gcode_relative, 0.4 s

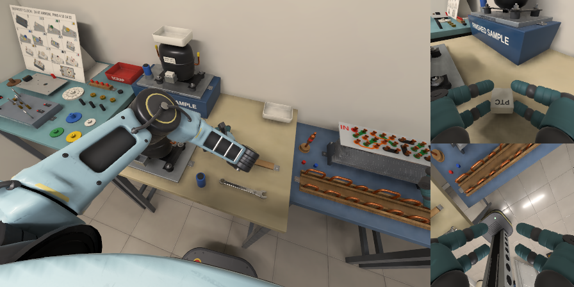R 313 -387 1046, 0 0 -100, -62 -79 0, 37, tips 18 -27 111, 19 26 111, -19 27 111, -19 -27 111. L 563 133 844, 64 66 -40, 72 -70 0, 21, tips 19 19 109, 19 -19 109, -19 -22 111, -19 22 111. Base. Camera 125 14 1392, 58 14 -80, 22 -97 0

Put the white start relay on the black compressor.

T1 G91 G1 X0.0 Y0.0 Z0.0 A0.0 B0.0 C0.0 S37.0
T2 G91 G1 X-10.8 Y-6.3 Z9.7 A-15.8 B14.1 C12.3 S21.2
T2 M100 (middle) 0.0 2.2 -2.1
T2 M100 (ring) 0.0 -2.1 -2.1
